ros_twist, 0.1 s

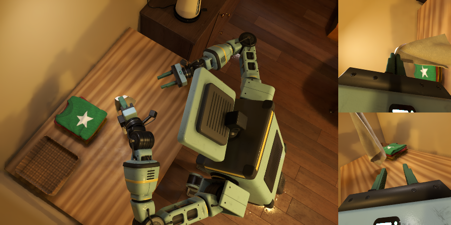R 523 -179 179, 72 66 -22, 68 -74 0, 45. L 604 82 402, 71 -64 -28, -21 19 -96, 3. Base. Camera 348 463 1412, 6 -38 -92, -92 -38 10

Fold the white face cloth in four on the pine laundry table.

right_twist: {linear: {x: 0.000, y: 0.000, z: 0.000}, angular: {x: 0.00, y: 0.00, z: 0.00}}
right_gripper: {position: 0.045}
left_twist: {linear: {x: 0.000, y: 0.000, z: 0.000}, angular: {x: 0.00, y: 0.00, z: 0.00}}
left_gripper: {position: 0.000}
cmd_vel: {linear: {x: 0.000, y: 0.000}, angular: {z: 0.00}}
